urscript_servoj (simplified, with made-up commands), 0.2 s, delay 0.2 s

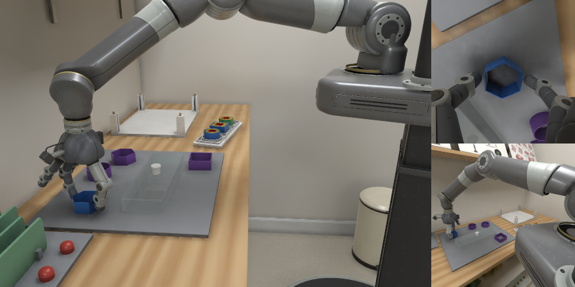R joints -31 72 17 54 -39 63 36, 639 451 44, 5 0 -100, 100 -8 5, 71, tips 0 -49 176, 30 124 157, 0 46 178, -30 122 159. Torso joints 842. Camera -11 1010 472, 43 -83 -35, -89 -46 -1
servoj([-0.5404, 1.2599, 0.2938, 0.9464, -0.6876, 1.1035, 0.6340])
rq_move(136)
set_thumb([0.000, -0.049, 0.176])
set_index([0.030, 0.124, 0.157])
set_middle([0.000, 0.046, 0.178])
set_ring([-0.030, 0.122, 0.159])
set_torso([0.842])

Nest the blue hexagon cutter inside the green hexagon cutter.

rq_move(181)
set_thumb([0.000, -0.039, 0.176])
set_middle([0.000, 0.036, 0.178])
set_ring([-0.030, 0.124, 0.157])
